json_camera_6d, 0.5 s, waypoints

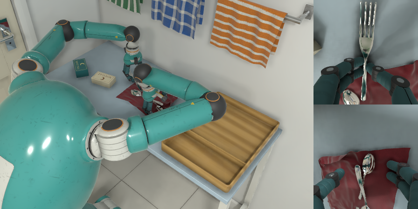R 6 1 1370, 24 50 83, -62 74 -27, 78, tips 0 -48 146, 12 47 147, -12 47 146. L -110 -131 1532, -1 74 67, 90 -29 33, 2, tips 0 8 146, 12 -10 147, -12 -11 147. Base. Camera 966, 1 -73 -68
{"right": {"position": [0.006, 0.001, 1.370], "rotation": [0.751, 0.450, -0.482, -0.615, 0.742, -0.266], "gripper": 0.078, "thumb": [0.000, -0.048, 0.146], "index": [0.012, 0.047, 0.147], "middle": [-0.012, 0.047, 0.146]}, "left": {"position": [-0.110, -0.131, 1.532], "rotation": [-0.438, -0.609, 0.662, 0.899, -0.292, 0.326], "gripper": 0.002, "thumb": [0.000, 0.008, 0.146], "index": [0.012, -0.010, 0.147], "middle": [-0.012, -0.011, 0.147]}, "base": [0.000, 0.000, 0.000]}

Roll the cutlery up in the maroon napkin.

{"right": {"position": [0.014, 0.016, 1.354], "rotation": [0.752, 0.448, -0.484, -0.614, 0.743, -0.266], "gripper": 0.080, "thumb": [0.000, -0.049, 0.146], "index": [0.012, 0.048, 0.147], "middle": [-0.012, 0.049, 0.146]}, "left": {"position": [-0.109, -0.131, 1.533], "rotation": [-0.441, -0.609, 0.659, 0.898, -0.298, 0.325], "gripper": 0.000, "thumb": [0.000, -0.004, 0.140], "index": [0.012, -0.002, 0.143], "middle": [-0.012, -0.002, 0.143]}, "base": [0.000, 0.000, 0.000]}
